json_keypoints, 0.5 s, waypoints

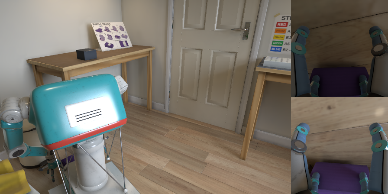R 468 -226 55, 7 16 -98, -79 61 4, 126, tips 0 -73 123, 73 0 123, 0 72 123, -72 0 123. L 424 118 51, 6 -16 -99, 62 78 -9, 126, tips 0 73 123, 73 0 123, 0 -72 123, -72 0 124. Base. Camera -897 290 1133, 74 -56 -38, -60 -80 0
{"right": {"points": [458.9, -245.1, 173.6, 525.7, -270.5, 52.6, 409.7, -181.8, 58.2], "thumb": [0.0, -73.0, 122.8], "index": [73.0, 0.0, 123.2], "middle": [0.0, 72.4, 123.2], "ring": [-72.4, 0.0, 122.9]}, "left": {"points": [417.2, 136.8, 169.0, 469.6, 174.6, 44.3, 378.3, 61.2, 57.2], "thumb": [0.0, 72.6, 123.3], "index": [73.0, 0.0, 122.7], "middle": [0.0, -72.4, 123.0], "ring": [-71.8, 0.0, 123.6]}, "base": [0.0, 0.0, 0.000]}

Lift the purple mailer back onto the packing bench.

{"right": {"points": [458.1, -242.1, 174.0, 524.9, -266.1, 52.9, 408.8, -178.2, 59.1], "thumb": [0.0, -72.9, 122.8], "index": [72.9, 0.0, 123.3], "middle": [0.0, 77.0, 121.3], "ring": [-80.8, 0.0, 119.1]}, "left": {"points": [417.4, 133.9, 170.4, 470.2, 170.3, 45.5, 378.6, 57.4, 59.2], "thumb": [0.0, 72.7, 122.7], "index": [72.3, 0.0, 122.4], "middle": [0.0, -78.7, 120.9], "ring": [-80.3, 0.0, 119.8]}, "base": [-19.0, 0.0, 0.000]}
